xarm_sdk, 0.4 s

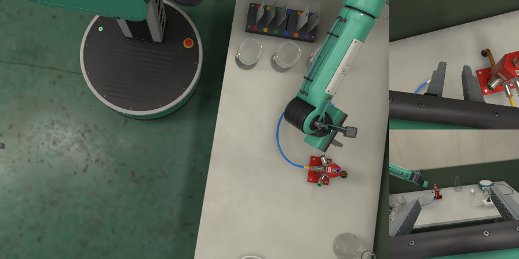R 566 -45 455, 8 99 -7, 99 -7 9, 110. L 339 713 127, 9 71 -70, 92 -33 -22, 26. Camera 490 330 1169, -10 -1 -99, -17 99 0
right.set_servo_cartesian([565.6, -45.5, 454.5, 128.8, -83.5, 136.8])
right.set_gripper_position(850)
left.set_servo_cartesian([339.1, 713.1, 126.5, -162.5, -42.8, 58.0])
left.set_gripper_position(198)

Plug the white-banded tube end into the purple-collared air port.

right.set_servo_cartesian([564.7, -44.3, 455.1, 128.5, -83.4, 137.1])
left.set_servo_cartesian([308.4, 734.4, 122.0, -168.3, -39.3, 44.8])
